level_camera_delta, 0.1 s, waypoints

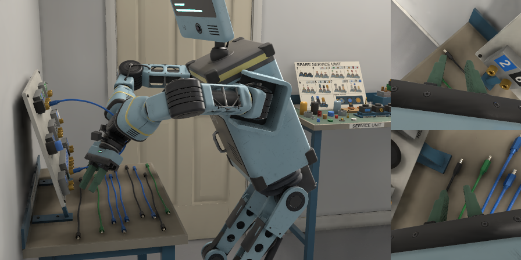R -378 604 1906, -56 79 25, 61 19 77, 28. L -313 531 1492, -43 76 -49, -74 2 67, 34. Base. Camera 674, 0 23 97, 100 -1 0

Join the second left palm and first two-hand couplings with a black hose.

R484519526519516498500 L508568477496483504500 B500500500
